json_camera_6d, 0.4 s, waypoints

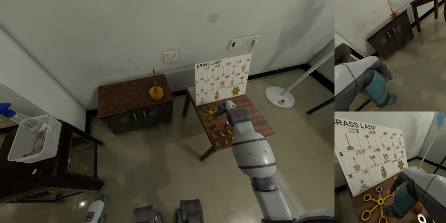R 340 -2 858, -29 26 92, 67 -63 39, 28, tips 21 24 153, 22 92 155, 9 54 93. L -339 538 698, 0 53 84, 12 84 -53, 45, tips 21 -25 153, 30 -91 154, 6 -91 154. Base. Head -7 58. Camera 1214, 0 -53 -85
{"right": {"position": [0.340, -0.002, 0.858], "rotation": [-0.686, -0.727, -0.007, 0.667, -0.633, 0.392], "gripper": 0.028, "thumb": [0.021, 0.024, 0.153], "index": [0.022, 0.092, 0.155], "middle": [0.009, 0.054, 0.093]}, "left": {"position": [-0.339, 0.538, 0.698], "rotation": [0.993, -0.103, 0.064, 0.121, 0.839, -0.531], "gripper": 0.045, "thumb": [0.021, -0.025, 0.153], "index": [0.030, -0.091, 0.154], "middle": [0.006, -0.091, 0.154]}, "base": [0.000, 0.000, 0.000], "head": [-0.122, 1.014]}

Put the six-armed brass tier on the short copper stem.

{"right": {"position": [0.321, 0.008, 0.911], "rotation": [-0.701, -0.713, -0.008, 0.652, -0.645, 0.398], "gripper": 0.028, "thumb": [0.021, 0.024, 0.153], "index": [0.021, 0.092, 0.155], "middle": [0.009, 0.054, 0.093]}, "left": {"position": [-0.339, 0.538, 0.699], "rotation": [0.993, -0.103, 0.064, 0.122, 0.838, -0.531], "gripper": 0.046, "thumb": [0.021, -0.025, 0.153], "index": [0.030, -0.091, 0.154], "middle": [0.006, -0.091, 0.154]}, "base": [0.000, 0.000, 0.000], "head": [-0.119, 1.014]}
